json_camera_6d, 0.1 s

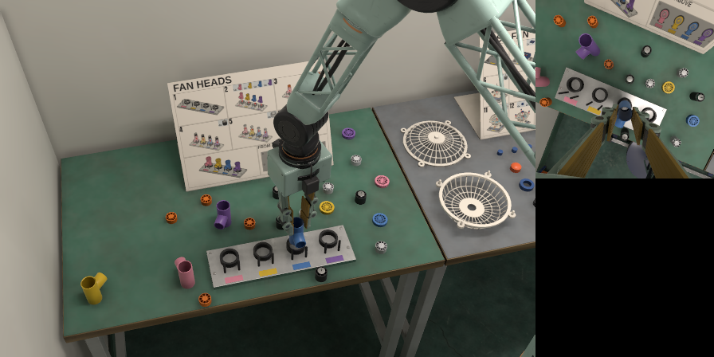R 70 103 1538, 1 66 75, 89 -35 30, 34. Base. Camera 2144, -1 -66 -75
{"arm": {"position": [0.070, 0.103, 1.538], "rotation": [-0.461, -0.664, 0.588, 0.887, -0.353, 0.297], "gripper": 0.034}, "base": [0.000, 0.000, 0.000]}

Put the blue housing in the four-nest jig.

{"arm": {"position": [0.071, 0.103, 1.538], "rotation": [-0.460, -0.665, 0.589, 0.888, -0.353, 0.296], "gripper": 0.027}, "base": [0.000, 0.000, 0.000]}
